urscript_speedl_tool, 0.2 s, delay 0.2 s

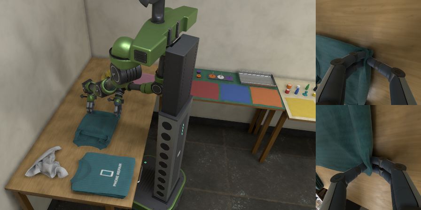R -252 1334 1415, -6 92 -39, 18 40 90, 5, tips 0 -9 142, 12 12 144, -12 13 144. L -458 1333 1450, -6 92 -39, 11 40 91, 2, tips 0 6 140, 12 -14 145, -12 -14 145. Base. Camera 2113, 3 65 76, 100 -5 0

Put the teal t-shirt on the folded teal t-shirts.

speedl(in_tool([0.000, -0.024, -0.035, -0.12, 0.00, 0.01]), a=5) # right
rq_move(255) # right
set_thumb([0.000, 0.000, 0.000]) # right
set_index([0.000, 0.000, 0.000]) # right
set_middle([0.000, 0.000, 0.000]) # right
speedl(in_tool([0.002, -0.024, -0.035, -0.12, 0.00, 0.01]), a=5) # left
rq_move(255) # left
set_thumb([0.000, 0.000, 0.000]) # left
set_index([0.000, 0.000, 0.000]) # left
set_middle([0.000, 0.000, 0.000]) # left
set_base([0.000, 0.000, 0.00])
